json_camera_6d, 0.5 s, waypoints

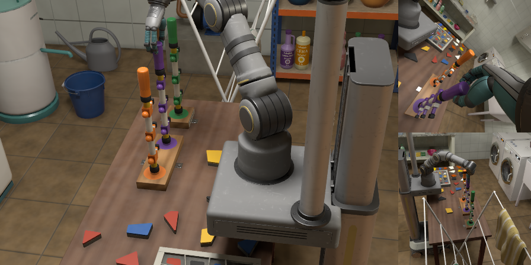R -118 -244 1555, 4 81 58, -41 55 -73, 32, tips 13 17 104, 21 62 106, 5 62 105. Base. Camera 1069, -4 -81 -58
{"arm": {"position": [-0.118, -0.244, 1.555], "rotation": [0.911, 0.212, -0.355, -0.411, 0.546, -0.730], "gripper": 0.032, "thumb": [0.013, 0.017, 0.104], "index": [0.021, 0.062, 0.106], "middle": [0.005, 0.062, 0.105]}, "base": [0.000, 0.000, 0.000]}

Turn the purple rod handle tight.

{"arm": {"position": [-0.119, -0.245, 1.555], "rotation": [0.867, 0.263, -0.424, -0.497, 0.523, -0.692], "gripper": 0.009, "thumb": [0.013, 0.031, 0.102], "index": [0.019, 0.051, 0.104], "middle": [0.005, 0.053, 0.103]}, "base": [0.000, 0.000, 0.000]}
